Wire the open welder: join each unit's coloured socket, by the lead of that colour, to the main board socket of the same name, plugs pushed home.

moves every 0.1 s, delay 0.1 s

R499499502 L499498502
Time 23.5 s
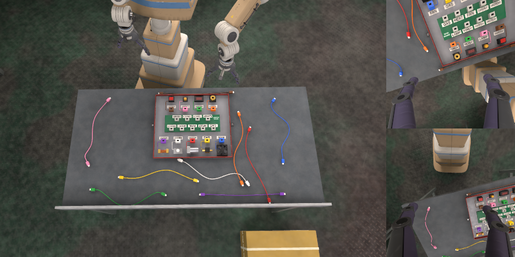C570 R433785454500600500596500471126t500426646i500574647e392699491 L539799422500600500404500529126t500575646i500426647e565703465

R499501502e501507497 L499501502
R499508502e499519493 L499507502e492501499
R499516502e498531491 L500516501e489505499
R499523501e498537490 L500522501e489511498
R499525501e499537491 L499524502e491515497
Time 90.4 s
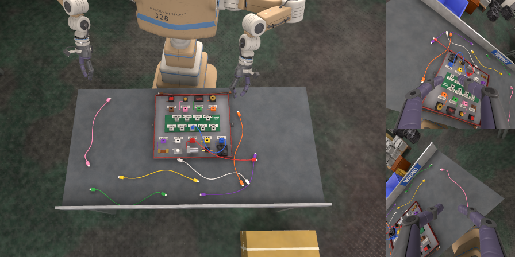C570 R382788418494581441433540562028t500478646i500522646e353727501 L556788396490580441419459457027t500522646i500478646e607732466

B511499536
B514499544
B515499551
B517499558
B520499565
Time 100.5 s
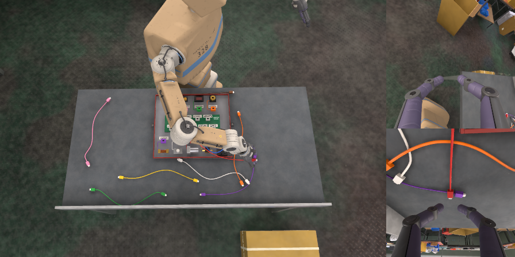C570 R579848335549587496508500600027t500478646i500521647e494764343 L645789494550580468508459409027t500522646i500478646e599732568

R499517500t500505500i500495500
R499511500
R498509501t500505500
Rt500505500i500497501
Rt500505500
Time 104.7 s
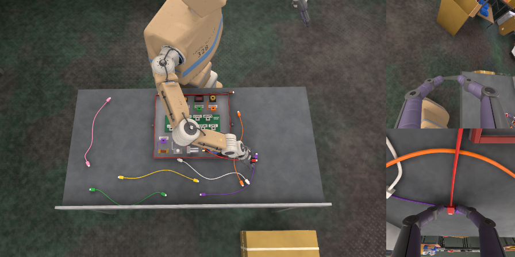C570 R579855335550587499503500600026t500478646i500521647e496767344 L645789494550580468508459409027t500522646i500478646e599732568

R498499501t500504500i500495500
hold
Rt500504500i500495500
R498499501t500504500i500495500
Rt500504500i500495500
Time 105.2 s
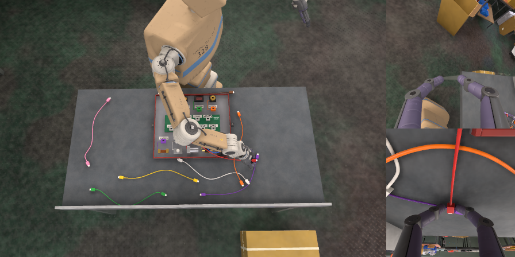C570 R579855335550587499503500600018t500482646i500516647e495767344 L645789494550580468508459409027t500522646i500478646e599732568

Rt500505500i500495500
R499499500t500505500i500495500
Rt500501500i500499500
Rt500510496i500484493
Rt500519490i500470483
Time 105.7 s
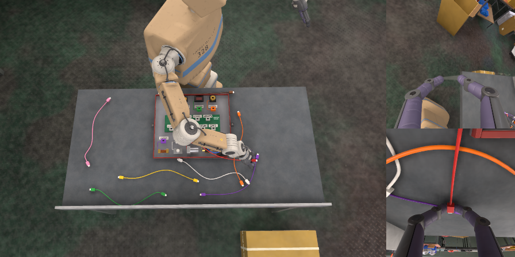C570 R579855335550587499503500600011t500485646i500513647e495767344 L645789494550580468508459409027t500522646i500478646e599732568

Rt500523488i500466480
Rt500517492i500475487
R498497501t500511495i500483492
R496486502502501500500
R492474502504503502500
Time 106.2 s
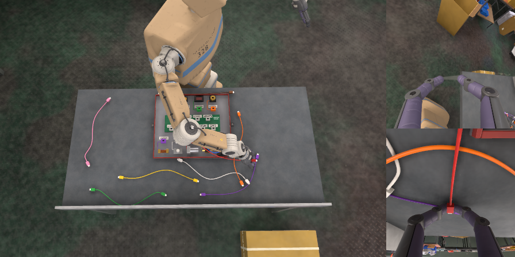C570 R579855335550587499503499600008t500487646i500511646e494766344 L645789494550580468508459409027t500522646i500478646e599732568

R484474502508506505500
R478482503512509507500t500513494i500481491
R474487503515510508500t500516493i500477488
R473490503515511508500t500518491i500474485
R472491502514511509500t500521489i500470482
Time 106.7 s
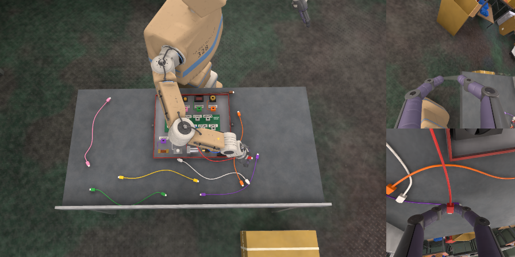C570 R569845336541591509519482597008t500487645i500511646e488761342 L645789494550580468508459409027t500522646i500478646e599732568

R471491501514511509500t500523488i500467480
R470491500514511509500t500525486i500464477
R470491500513511509500
R469491500513512509500
R468492499513512509500
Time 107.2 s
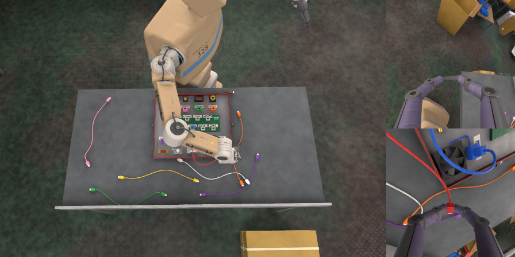C570 R553841337530592525543464583007t500487645i500511646e482759340 L645789494550580468508459409027t500522646i500478646e599732568

R468492498512512509500
R466492498512512510500t500522488i500467480
R465493498512512510500t500524487i500464477
R464494498512513510500e495495499
R463495500511513509500e491494500
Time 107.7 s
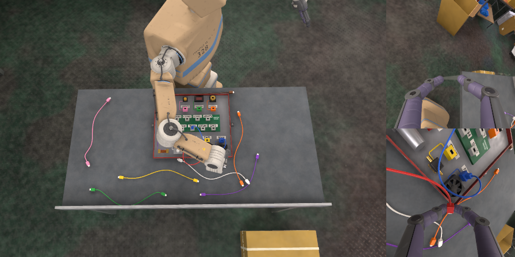C570 R535837335522589539566457561007t500487645i500511646e477757340 L645789494550580468508459409027t500522646i500478646e599732568

R460496501511513510500t500522488i500467480e490494500 Le501500498
R458499504512512510500t500516492i500475486e490495500
R457501506512512510500t500512495i500481491
R459501510512512510500t500515494i500477489
R459504514512511511500t500518492i500474486e489504500
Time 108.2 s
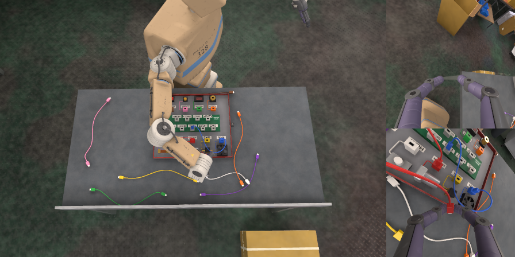C570 R514837337518583553585460534008t500487645i500511646e468756340 L645788494550580468508459409027t500522646i500478646e599732568

R458506519513510511500t500513494i500482491e488504502
R460507523513509511500i500481491
R463507529513508511500t500511495i500483492
R465505535514506512500
R467502539515505512500
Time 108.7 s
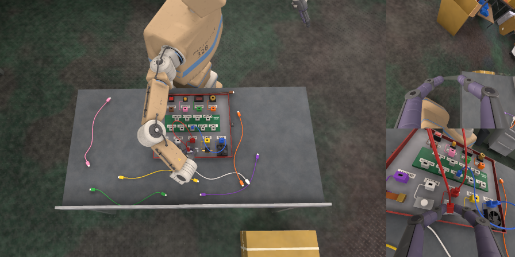C570 R493840349513572568596474510008t500486645i500511646e458760341 L645788494550580468508459409027t500522646i500478646e599732568

R470498541515504512500t500514494i500479490
R471495543516503512500t500517492i500476487
R473494542515502512500t500520490i500472484
R478494535513501510500t500522488i500469481
R483495528510501507500t500524487i500466479
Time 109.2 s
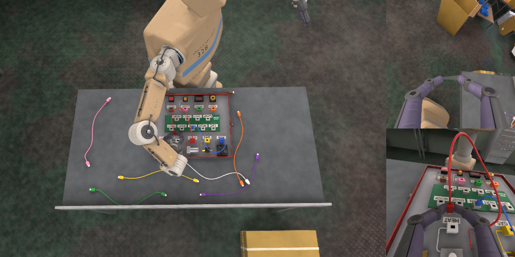C570 R477839370504553585600495499008t500487645i500511646e451763342 L645789494550580468508459409027t500522646i500478646e599732568

R491496516505500504500t500525486i500464477
Rt500520490i500471483
Rt500513494i500479490
Rt500510496i500483493
R500501500501500500500
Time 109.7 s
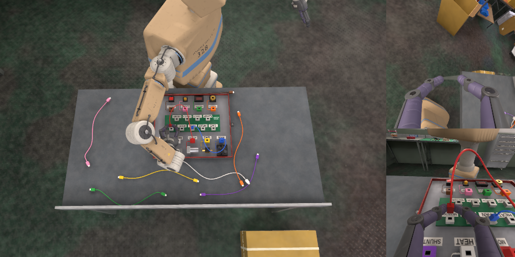C570 R474838376501547588600500499008t500487645i500511646e450764343 L645789494550580468508459409027t500522646i500478646e599732568

R500509497504501500500i500483492
R500516494506501499500
R500515498504500499500
R500510503
R499506505t500512495
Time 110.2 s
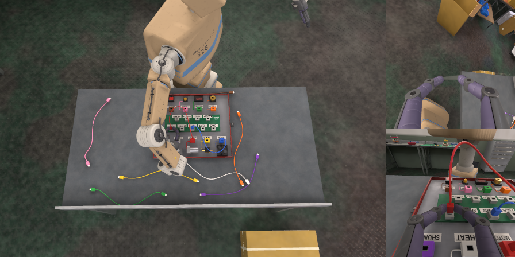C570 R474844374502541591600500498008t500486645i500511646e461768341 L645789494550580468508459409027t500522646i500478646e599732568

R499504504
R500503503
R500503503
R499504503
R499504502
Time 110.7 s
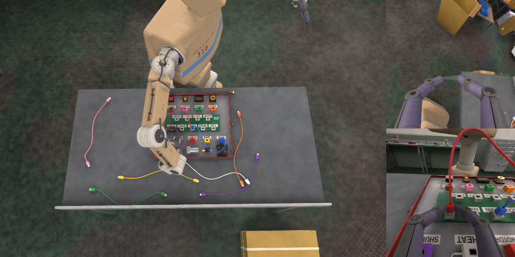C570 R474847376502541591600500498008t500486645i500511646e460769341 L645789494550580468508459409027t500522646i500478646e599732568

R500505501t500513494i500481491
R499506500t500516493i500477489
R499508499t500518491i500474486
R499508499t500521489i500471483
Rt500523487i500468480
